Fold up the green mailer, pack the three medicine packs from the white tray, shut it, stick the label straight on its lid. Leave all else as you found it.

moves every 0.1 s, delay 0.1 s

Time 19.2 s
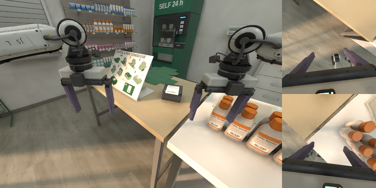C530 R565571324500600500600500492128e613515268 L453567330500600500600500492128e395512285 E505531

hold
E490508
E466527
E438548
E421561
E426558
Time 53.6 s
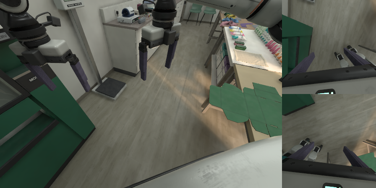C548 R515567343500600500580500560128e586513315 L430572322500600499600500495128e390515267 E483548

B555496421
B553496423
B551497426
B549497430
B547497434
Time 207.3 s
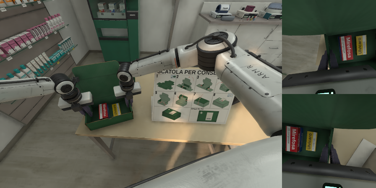C548 R481631345497599510595500530009e550534322 L425631328496599510595501530009e389531265 E483548

hold
L501502500
R501502501500500500521 L502502501500500499521
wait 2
R500502501
hold
L499500500500499500500
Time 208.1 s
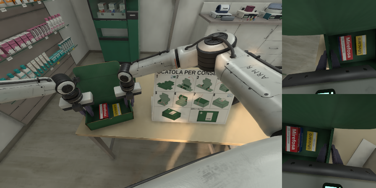C548 R481631345497599510595500530030e550535322 L426631328497599510595500530030e390531265 E483548

R500496500500500500505 L499495499500499500507
R501482500499500500500 L499475499498500499500
R501466500497499499505 L497454499496499498503
R502459501496498499500 L491447495496494492500
R503459502497496500500 L483451490496487484500e476488470
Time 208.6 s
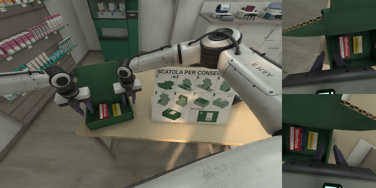C548 R482619346497600507595501531040e552529322 L424615327502600506594496534040e386525261 E483548

R506458504497486501500 L475456486497481477500e469495458
R509457506497475503500 L471459484498477473500e467504450
R511457508497470505500 L470460484497475471500e472509451
R512459510498468506500 L472462487496475470500e480511460
R511465513499467506500 L479466496491476469500
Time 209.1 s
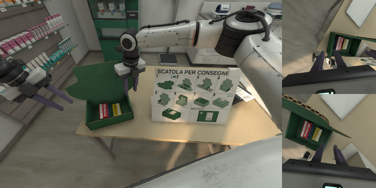C548 R486597349490599500576508565040e563522321 L410593320543590511564461566040e371526236 E483548

R509471517501466505500 L487470506487478468500
R507479521503466505500e501498500 L496474517483480467500
R506485523504466505500e498499500 L502476523480482465500e514527535
R505486525505466505500e494502501 L505477526479483465500e519537536
R505487525505465505500e491503501 L505479526479483465500e520539531
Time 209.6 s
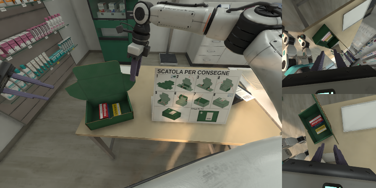C548 R491583361481598494514509599040e565521321 L406575328586547517500467594040e375539247 E483548

R505487525505465505500e487502501 L505479525479482464500e517539521
R504490522505468505500 L507481526480483466500e513535510
R499504512504480503500 L518491528487490479500e514526511
R496519503502493501497 L531501530494497492500e519517517
R495525499 L536504527497499498500e517513516
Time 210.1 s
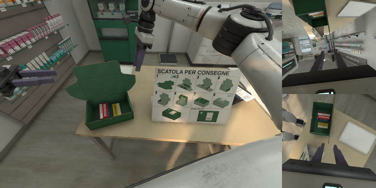C548 R492581369477597491469502595040e559524322 L412568341595511529470501595040e385554257 E483548

R495526498500501500495 L534505521498500500495e514512510
R494525498 L531505514e510515504
R494523498501500500465 L528503511500499500460e506515500
R496514499 L517501506
L506501501
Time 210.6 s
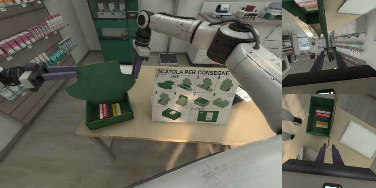C548 R489595368477597491469501595004e558530322 L429570350595511530470504595031e390561259 E483548

R500501500 L500501500
hold
hold
hold
hold
L501502497510500503500
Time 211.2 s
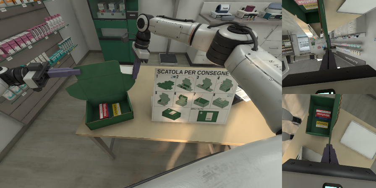C548 R489595368477597491470501595002e558530322 L430570350595511529470504595001e389561259 E483548

L502503492522500507500
L503505488533500510500
L504508486540500512500
L504511486544499513500e492522471
L504513487545500514500e496521474
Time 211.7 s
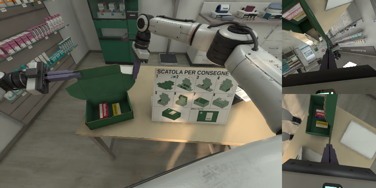C548 R489595369477597492470501595002e558530322 L432572344593509536476442578002e384570246 E483548

L503516489545500514500e502522480
L502517492545500513500e506522485
L501518495544500513500
L500519498544500514500
L499519501544500514500
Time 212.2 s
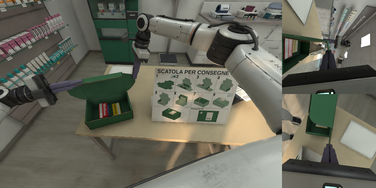C548 R489595368477597492470501595002e558530322 L433581339592501539498400507001e388581239 E483548

L499518504544499513500
L498517507544499513500
L497515509545499514500
L497513512545498514500
R501501500499500500500 L497510511538499511512
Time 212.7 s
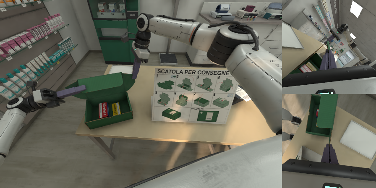C548 R488595368477597492470501595002e559530322 L432589342593493537520425437001e398584249 E483548

R501501500 L500500503506499501500e499497502
L502490493472499491528
L501485488456499486500
L499484488454499485530
L491486488459500487500
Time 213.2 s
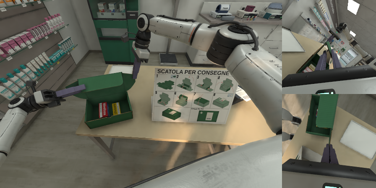C548 R489595368477597492470501595002e558530322 L432586341592496539514410458039e393585242 E483548

L480488486468500491500
L469490486484502500500
L463492488498506510500e483470510
L469489495509512525500
L477486502516516537500
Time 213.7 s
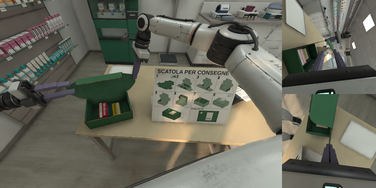C548 R489595368477597492470501595002e559530322 L418581334593511535515402491040e383571243 E483548

L481484506518518541500
R500501500 L481485506518519542500
L482489506518521541500
L485495507517524538500
L488503508515528535500
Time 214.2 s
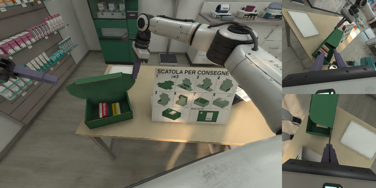C548 R489595368477597491470501595002e558530322 L407573337570569517565447446040e384546259 E483548

L491511509514531533500
L494517509512533531500
L497521509509533528497
L501526507506523518500e505502505
L505531505503511509495e499510497
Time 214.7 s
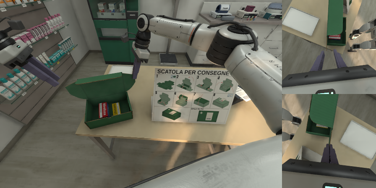C548 R489595368477597491470501595002e558530322 L404581341528596506536495407038e390540266 E483548

L506534503501504503500
L508532502501501500465
L506519501
L502506500500500500500
hold
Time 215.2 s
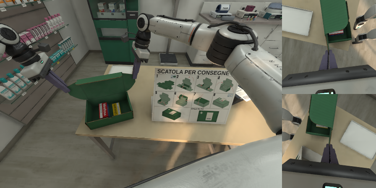C548 R489595368477597491470501595002e558530322 L406595342524597506530499405002e390546265 E483548

hold
hold
R500501496500507500500 L502501497500493500500
R501501492500515500500 L504501493500485500500
R501501488500522500500 L507501490500477500500
R500501485499528500500 L509501488499472500500
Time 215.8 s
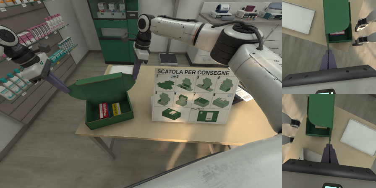C548 R489595365476597497490501599002e565529322 L408595339521597511549499413002e386549260 E483548

R498501484499530499500e516490497 L511501488499470500500
R497501483499530499500e511488497 L512501489499470500500
R495501483499530499500e505489498 L514501490499470500500
R493501484499531499500e498490499 L515501491499470500500
R491501486499531499500e494490499 L516501493499470500500
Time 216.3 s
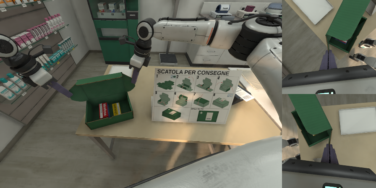C548 R488595357479597511546501589002e571524320 L414595333511597521589500454002e381553252 E483548

R490501486500530500500e489490500 L516501494499470500500
R489502487501530500500e486490500 L517502495500470500500
R488503487502530501500e483490500 L518502496502470500500
R487504487503529502500 L518503496504471500500
R488505487505528503500 L517505497506472500500
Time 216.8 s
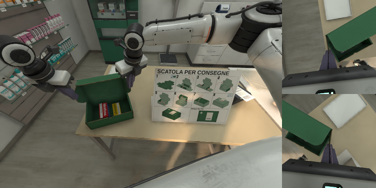C548 R482595350486596523584499554002e564518320 L422595331498596527600501505002e384556255 E483548

R490508486509525505500 L516508495510476501500
R493511485513519506500 L513511492514481502500
R498514486515510507500 L509514490516490503500
R503516487517503506500 L505516488517497505500
R505517488518500505500e491508502 L503517488518500506500
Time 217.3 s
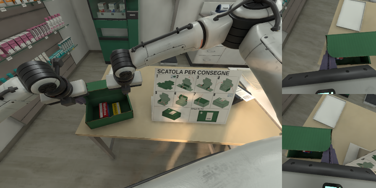C548 R479601342485583553597503523002e558518320 L430601326481583552593497538002e383565249 E483548

R504516490516499505500e488511502 L502516489516501506526
R502510494509499503500e491508501 L501510494509501503500
hold
L500501500499500500500
R500501500 L500498498
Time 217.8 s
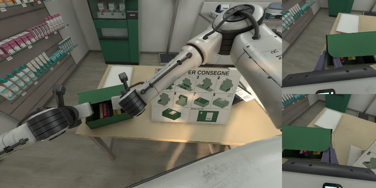C548 R480606339481573566597503524002e554520321 L430606323478573565593496536028e381569242 E483548

R500501500500500500500 L503487488
L503475479
L487472478497500499500e485480489
L470474483494500498503
L469473494488501497500
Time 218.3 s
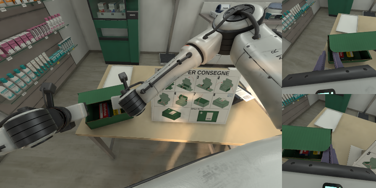C548 R480606339481573566597503525002e554521321 L427596315478575563593497536028e375562237 E483548

L479471507483502496509
R500501500 L492470520478503494500
L503470527475504493519e519465551
L515474529476503493500e525456553
L524480528480502494515e530455547
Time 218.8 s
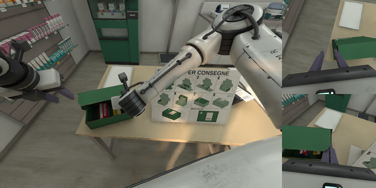C548 R480605339481573566597503524002e554521321 L421580323490595531595500532047e382544256 E483548

Re500499500 L535490525485501495500e534460540
L544498524489500497514e537466534
L548503523491500497500e543480534
L549504523492500497504e548491531
L538510517494499498500
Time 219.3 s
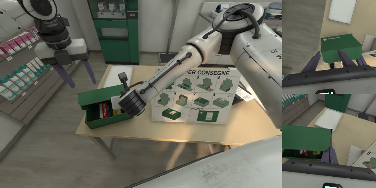C548 R480606339481573566597503525002e554520321 L446576337499600503595500530080e405528276 E483548

L524516511497499499500
L511522505
L503525501
L500518499
L500507500
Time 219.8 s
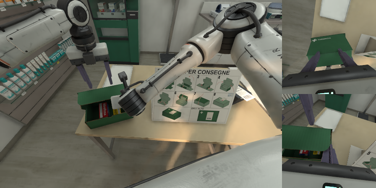C548 R480605339481573566597503525002e554520321 L452585340499600500595501531080e411532279 E483548

hold
hold
R500501500499500500526
hold
hold
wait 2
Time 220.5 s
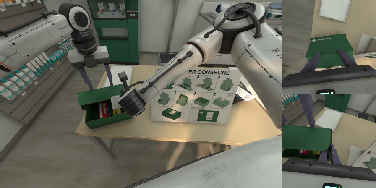C548 R480605339481573566597503525028e554520321 L452585340500600500595500531080e410532279 E483548

hold
R501494498
R503481489
R512472487499499500500
R529472498497499499500e538477494
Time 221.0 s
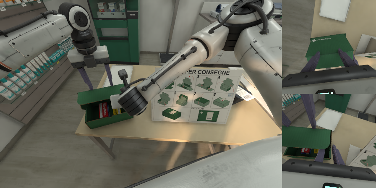C548 R485597335480574564597504526028e558516320 L453585340500600500595500530079e411533280 E483548

R538476507495497498497
R530482505494489497500
R516487498495480496491
R504490494497472496500 L501503499499500500500
R497493490497467496489e537496483 L501504498
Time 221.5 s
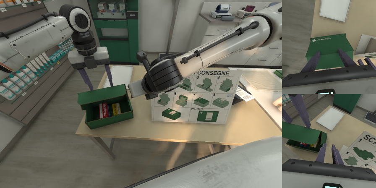C548 R495589335466580548582501557013e586510313 L453586340500600500595500531079e410533280 E483548

R496494489497466496500e530495483 L501504497498500499500
R495493490497466496496 L501505496
R495493490497467496500 L501506496498500500500
R495493490498467496491 L501506495497500499500
R496493490498466496500 L502507495496499498500
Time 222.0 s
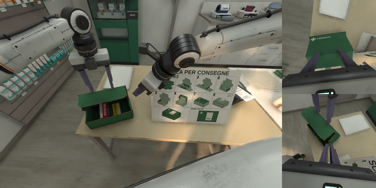C548 R492585329451585517532500595000e598509306 L453588337502600495595500531080e410534280 E483548

R492495489498467497500 L502507495495499498500
R482501487502471500500 L502506495494500498500
R470507487508475504500e482507513 L502506495493500498500
R459513487513480508500e476505514 L502506495493500498500
R453517486516483510500e471506515 L502506494494500498500
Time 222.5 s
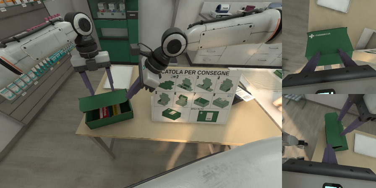C548 R480587323444583502488490599000e590514312 L454590335505599484595500531080e414536281 E483548

R450518484516484511500e468507515 L502506494494500498500
R454518486514486511500 L502506495493500497500
R469522492510491508500 L502506495493500497500
R484524499505496505500 L502505495494500498500
R493520503502498503500 L501504497496500499500
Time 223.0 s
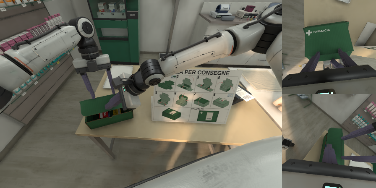C548 R460598318431572505471466590000e576521319 L455593332509596472595500531080e418538283 E483548

R497517505 L501503498497500499500e504496502
R498515506 L500503499497500499500e504494501
R498514507 L500502499498500499500e503498501
R498513508 L501503498e498501499
R497512508 L501505497
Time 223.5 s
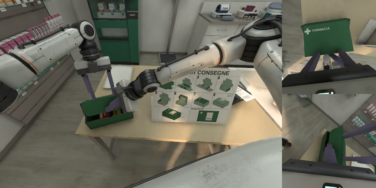C548 R458606321430572505471466589000e574526320 L456595331511594468595500531080e420537283 E483548

R498512508 L501507497
R498511507 L501508497
R499510504 L501509495
R500509501 L501510494
R500508499 L502510494
